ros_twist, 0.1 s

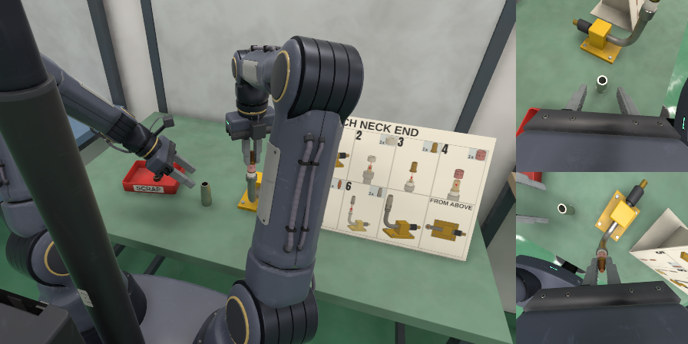R 430 -51 200, 0 0 -100, 64 -77 0, 14. L 436 124 102, 28 -63 -73, -91 -41 0, 56. Base. Camera -227 -261 662, 78 23 -59, 29 -96 1

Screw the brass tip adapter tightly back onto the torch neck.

right_twist: {linear: {x: 0.000, y: 0.000, z: 0.000}, angular: {x: 0.00, y: 0.00, z: 0.00}}
right_gripper: {position: 0.024}
left_twist: {linear: {x: 0.000, y: 0.000, z: 0.000}, angular: {x: 0.00, y: 0.00, z: 0.00}}
left_gripper: {position: 0.056}
cmd_vel: {linear: {x: 0.000, y: 0.000}, angular: {z: 0.00}}
